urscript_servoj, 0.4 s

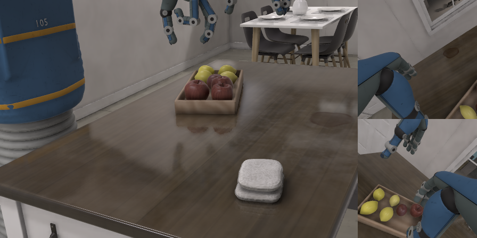R joints 138 -3 44 101 87 34 -87, 672 112 200, 5 2 -100, 97 24 5, 79, tips 27 22 198, 42 127 200, 11 127 200, -18 65 106. L joints 134 36 39 90 98 44 -132, 812 325 261, 0 0 -100, -100 0 0, 154, tips 27 17 196, 37 -167 198, 7 -168 200, -22 -169 194. Torso joints 330. Camera 1364 -1112 429, -49 80 -34, 86 50 -6
servoj([2.3998, -0.0610, 0.7637, 1.7613, 1.5141, 0.5877, -1.5168]) # right
rq_move(123) # right
set_thumb([0.027, 0.022, 0.198]) # right
set_index([0.042, 0.127, 0.200]) # right
set_middle([0.011, 0.127, 0.200]) # right
set_ring([-0.018, 0.065, 0.106]) # right
servoj([2.3398, 0.6368, 0.6833, 1.5730, 1.7064, 0.7597, -2.3092]) # left
rq_move(0) # left
set_thumb([0.027, 0.017, 0.196]) # left
set_index([0.037, -0.167, 0.198]) # left
set_middle([0.007, -0.168, 0.200]) # left
set_ring([-0.022, -0.169, 0.194]) # left
set_torso([0.330])

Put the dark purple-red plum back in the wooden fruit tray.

servoj([2.4069, -0.0445, 0.7778, 1.7732, 1.5537, 0.6066, -1.5591]) # right
set_index([0.042, 0.128, 0.200]) # right
set_middle([0.011, 0.127, 0.199]) # right
set_ring([-0.018, 0.065, 0.107]) # right
servoj([2.3403, 0.6363, 0.6824, 1.5740, 1.7040, 0.7586, -2.3068]) # left
